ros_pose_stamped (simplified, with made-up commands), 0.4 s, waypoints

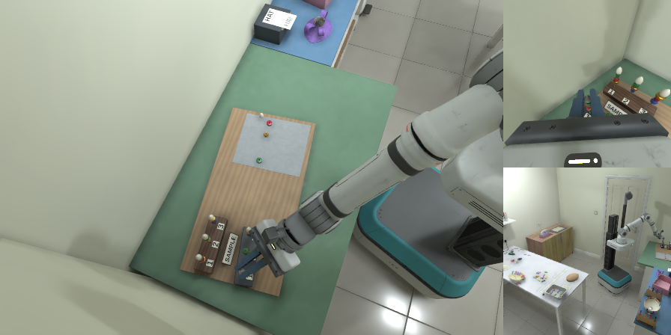R 371 700 133, 24 81 -53, 96 -29 -1, 10. Camera 275 721 900, 30 -26 -92, -73 -68 -5
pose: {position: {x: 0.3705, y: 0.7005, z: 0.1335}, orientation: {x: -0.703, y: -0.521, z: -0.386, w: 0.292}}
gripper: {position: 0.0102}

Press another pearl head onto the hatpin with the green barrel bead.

pose: {position: {x: 0.3700, y: 0.6999, z: 0.1432}, orientation: {x: -0.701, y: -0.527, z: -0.383, w: 0.291}}
gripper: {position: 0.0004}
